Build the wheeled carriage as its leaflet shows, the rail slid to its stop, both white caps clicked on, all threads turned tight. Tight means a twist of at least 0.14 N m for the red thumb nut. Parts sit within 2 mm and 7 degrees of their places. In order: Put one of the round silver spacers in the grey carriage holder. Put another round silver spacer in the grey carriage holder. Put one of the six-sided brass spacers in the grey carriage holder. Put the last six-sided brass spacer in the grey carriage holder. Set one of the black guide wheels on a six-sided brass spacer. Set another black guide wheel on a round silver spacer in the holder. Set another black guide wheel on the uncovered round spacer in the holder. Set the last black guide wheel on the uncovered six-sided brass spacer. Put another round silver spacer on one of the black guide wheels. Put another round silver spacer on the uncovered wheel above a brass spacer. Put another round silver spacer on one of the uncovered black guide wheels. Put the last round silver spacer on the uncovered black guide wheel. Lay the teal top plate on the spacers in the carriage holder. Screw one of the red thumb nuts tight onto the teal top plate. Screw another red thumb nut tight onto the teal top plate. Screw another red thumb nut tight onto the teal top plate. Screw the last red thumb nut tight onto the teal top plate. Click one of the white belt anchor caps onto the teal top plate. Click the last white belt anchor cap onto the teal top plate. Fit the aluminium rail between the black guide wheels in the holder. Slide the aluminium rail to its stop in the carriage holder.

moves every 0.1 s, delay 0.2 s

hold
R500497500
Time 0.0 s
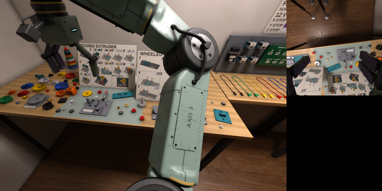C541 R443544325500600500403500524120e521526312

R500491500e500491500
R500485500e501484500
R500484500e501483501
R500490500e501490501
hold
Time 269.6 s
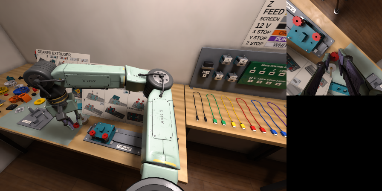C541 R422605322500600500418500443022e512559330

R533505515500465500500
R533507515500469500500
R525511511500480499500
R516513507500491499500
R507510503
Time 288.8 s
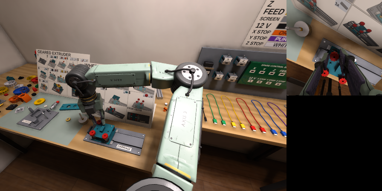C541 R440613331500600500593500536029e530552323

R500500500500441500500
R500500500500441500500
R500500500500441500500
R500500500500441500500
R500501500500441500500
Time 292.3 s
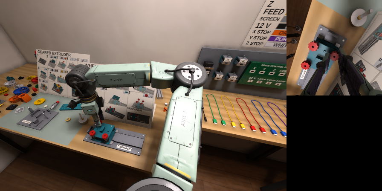C541 R440613330500600500497500600022e530550323

R499499501500559500500e501500500
R499499501500560500500e500499500
R499499501501559500500e500502501
R500499501501554500500
R500499501501535500500
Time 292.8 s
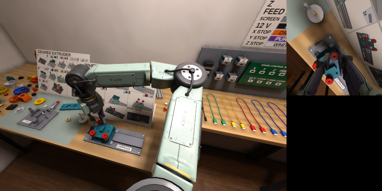C541 R440613330500600500586500551022e530551323

hold
R500499501500503500500
hold
hold
R500500501501498500510
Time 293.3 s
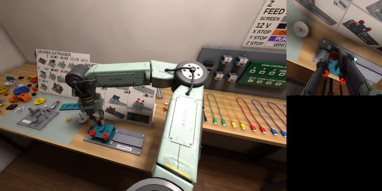C541 R440613330500600499598500522022e530549322

R500500501501494500507
R500500501500475500500
R500500500500455500500
R500500500500443500500e501521507
R500500500500441500500
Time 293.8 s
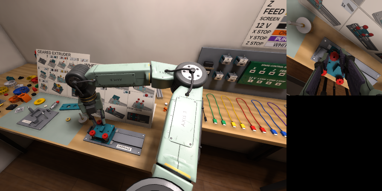C541 R440613331500600500585500553030e530552323

R500500500500442500500
R500500500500441500500
R500500499500441500500
R500501500500441500500
R500500500500441500500
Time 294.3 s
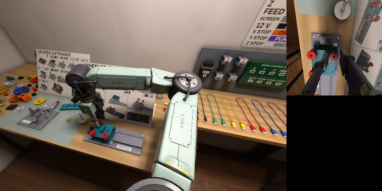C541 R440613330500600500498500600030e530561326

R500500500500441500500e497507502
R500500500500440500500e499499500
R500500500500440500500
R500500500500440500500e499504501
R500501500500441500500e501496499
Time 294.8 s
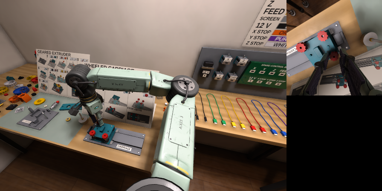C541 R440613331500600500413500549030e529565327

R500500500500441500500
R500499500500441500500
R500500500500441500500e500500500
R500500500500442500500e500495499
R500500500500441500500
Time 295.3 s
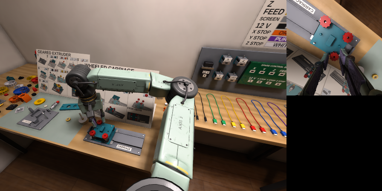C541 R440613330500600500414500449030e529566327

R500500500500444500486
R500500501500464500500
R500500500500492500500
R500500500500522500500
R500500500500545500500
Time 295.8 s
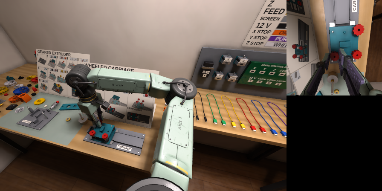C541 R440613331500600500468500405022e529568328

R500500500500557500500
R500500500500558500490
R500500500500558500500
R499500500500558500500
R499500500500558500500
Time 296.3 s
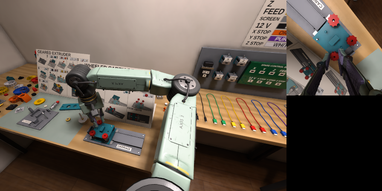C541 R440613331500600500406500467022e530561326

R499500500500558500500
R499500500500558500500
R499500501500557500500
R499500501500558500500e499490497
R499500501500558499500e499496499
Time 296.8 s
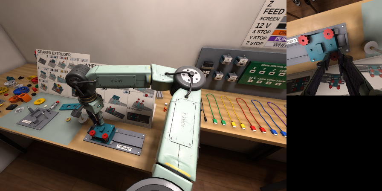C541 R440613330500600500423500564022e530552323

R499500501500558499500
R499500501500559500500e499500500
R499500501500558500500e500501501
R499500501500558500500e500504502
R500500501501558500500e500500500
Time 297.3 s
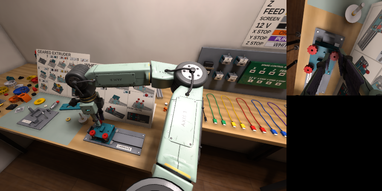C541 R440613330500600500515500599022e530551323

R500500501500557500500e500499499
R500500501500550500500e500506502
R500500501500539499500
R500500501500530500500
R500500501501523500500e499495498
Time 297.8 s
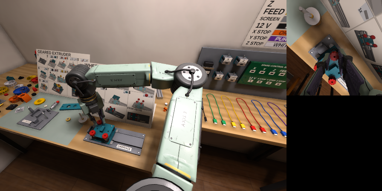C541 R440613330500600499587500550022e530552323

R500500501501517499500
R500500501500513500500
R500500501500508500500
hold
hold
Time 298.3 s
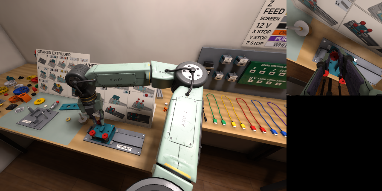C541 R440613330500600500597500523022e530550323

R500500501500499500510
R500500501500495500507
R500500501501479500500
R500500500501461500500
R500500499500451500500
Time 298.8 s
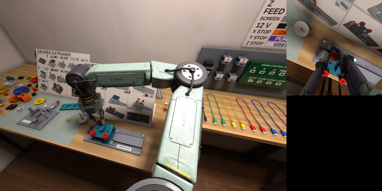C541 R440612331500600500594500534029e530551323

R500500500500450500500
R500500500500450500500
R500501500500453500486
R500500500500469500500
R500500500500493500500
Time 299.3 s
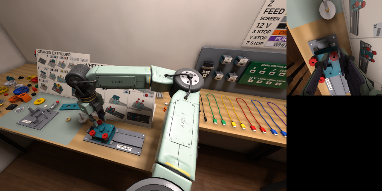C541 R440613331500600500534500594029e530558325

R500500500500519499500
R501500501500538499500e500491498
R500500500500547500500
R500500501500548500500
R500500501500541500490
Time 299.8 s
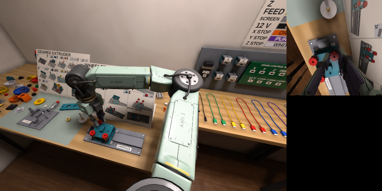C541 R440613330500600500563500578022e530556325

R500500500501535500500
R500500501501526500500
R500500501500520500500
R500500501500515500500
R500500500500512500500
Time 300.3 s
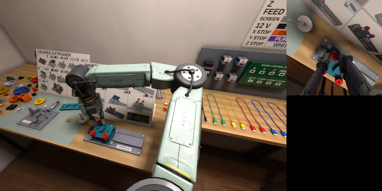C541 R440613331500600500594500533022e530551323

hold
hold
hold
R500500500500501500510
R500500500500501500508
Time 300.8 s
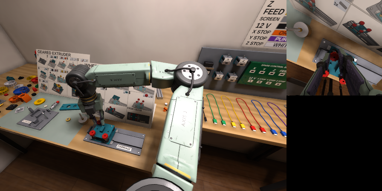C541 R440613331500600500597500523022e530550322

hold
hold
R500497500500500500506
R500491500
R500482500
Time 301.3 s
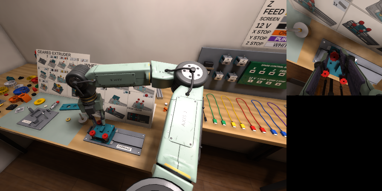C541 R440613331500600500598500522031e530549322

R500472500e498501501
R500465500e497505503
R500464500e495499501
R500468500
R500476499
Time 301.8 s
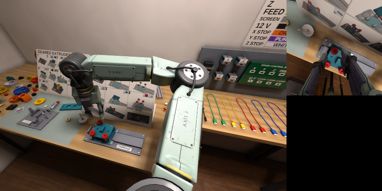C541 R440599331500600500598500522036e529549322

R500487500
hold
hold
hold
B501498500
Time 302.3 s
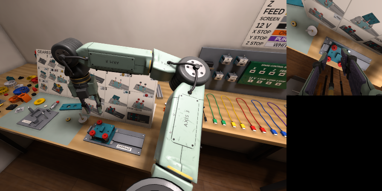C541 R440592331500600500598500522036e529546321

B504493500
B508485500
R501500500 B512477501
B516470501
B519465501
B521461500
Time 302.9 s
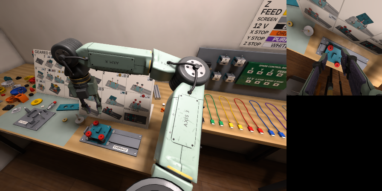C541 R440592331500600500598500522036e530546322

B521459501
B521460501
B521461501
B519464500
B517469501
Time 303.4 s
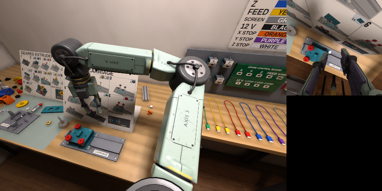C541 R440592331500600500598500522036e531546322

B513476501
B509483501
B504491500
hold
hold
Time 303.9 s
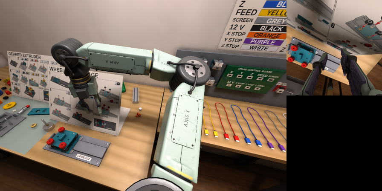C541 R440592330500600500598500522036e529546321

hold
hold
R500499501
R501493504500502500500
R503485508500505500540
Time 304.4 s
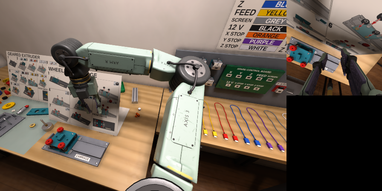C541 R440592330500600500598500522036e528546321

R506472515500511500540
R508462522500518500540
R510455527500526500540
R511451529500532500540e493481492
R511451529500535500540e489486496
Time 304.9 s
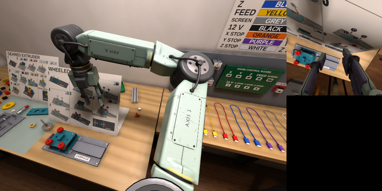C541 R442579338500600500600500503053e528538318

R511456529500535500540e486485496
R514464536500535499540
R517473544500535499536
R518486548501530499500
R517497547501524500500
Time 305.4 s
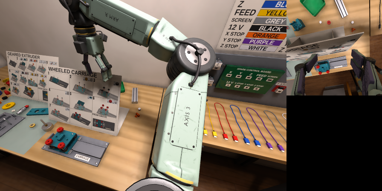C541 R449557355500600499583500444097e521530315

R513502536501515500500
R509504525501508499500
R504503512501503499500
hold
hold
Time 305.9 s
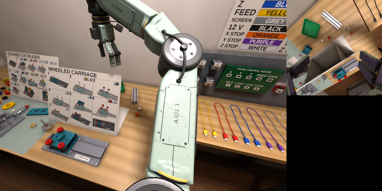C541 R456555373500600499561499421120e516530317

R500500500
R500500500500500500460
R500500500500500500460
R500500500500500500460
R500500500500500500460
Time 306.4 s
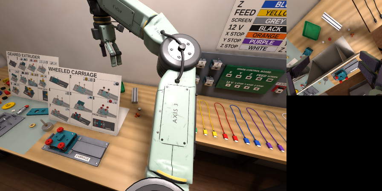C541 R456555373500600500561500421119e516530317

R500500500500500500460
R500500500500500500460
R500500500500500500460
R500500500500500500460
R500500500500500500463
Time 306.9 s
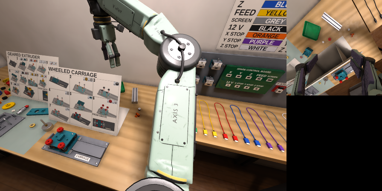C541 R456555373500600500561500421078e516530317

hold
hold
hold
hold
hold
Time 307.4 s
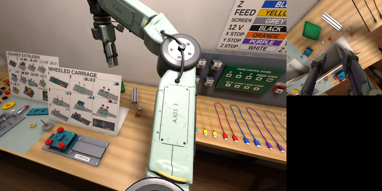C541 R456555373500600500561500421036e516530317

R500502500
R499509501
R499518503
R498533506
R498547508
R497558510
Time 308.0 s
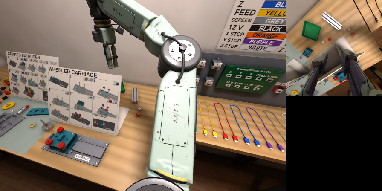C541 R455560374500600500561500421036e518533318

R497562510500498500500
R496563510500487500500
R497559509500475501500
R498550507500468501500
R499545506501466500500
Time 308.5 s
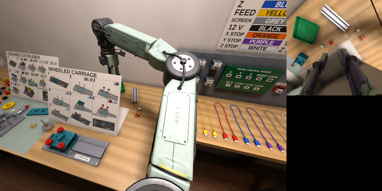C541 R454590379500600499570499429036e523547324

R498545505501465500500
R498544504500468501500
R499535502500477501500
R500525500500485500500
R500511500501493500500
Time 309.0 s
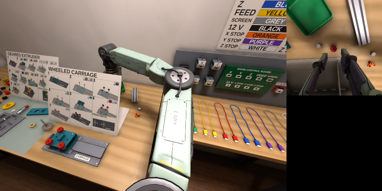C541 R453614382500600499598500479036e525560327

hold
R500500500
hold
R500501500
R500506501
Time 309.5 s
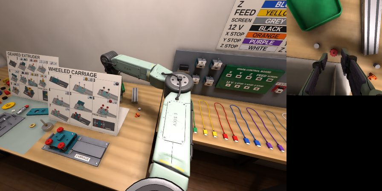C541 R453618382500600500599500488036e525562328

R499512501
R499515500e499511503
R499515500
R500509500
hold
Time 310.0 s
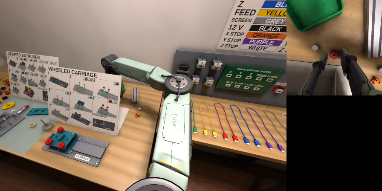C541 R452624382500600500599500488036e525565328

R500500500
R500500500500500500481
hold
hold
hold
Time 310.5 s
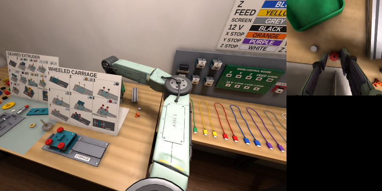C541 R452625382500600500599500488031e526566328

hold
hold
R500500500500500500493
R500500500500500500504
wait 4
R500491500
R500480500500498500500
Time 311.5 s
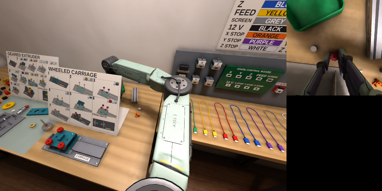C541 R452625382500600500599500488022e525566328

R500463500500493500500
R499450499500487500500
R499439499500481500500
R499434499500477500500
R499432498500474500500
